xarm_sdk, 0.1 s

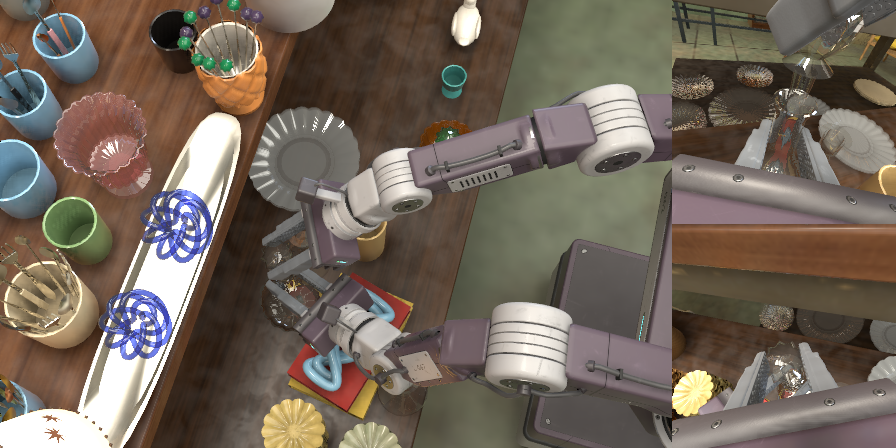R 679 131 273, 61 31 -73, 46 -89 0, 40. L 679 129 157, 81 -39 -44, -43 -90 0, 34. Camera 441 461 1446, 14 -32 -94, -96 -28 -4
right.set_servo_cartesian([679.3, 131.2, 272.7, -179.9, -43.1, 27.1])
right.set_gripper_position(309)
left.set_servo_cartesian([679.0, 129.3, 156.7, 179.9, -63.7, -25.5])
left.set_gripper_position(262)

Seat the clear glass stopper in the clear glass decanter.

right.set_servo_cartesian([679.3, 131.7, 260.5, -179.9, -43.1, 27.1])
right.set_gripper_position(232)
left.set_servo_cartesian([679.3, 129.1, 156.7, 179.6, -63.9, -25.3])
left.set_gripper_position(182)
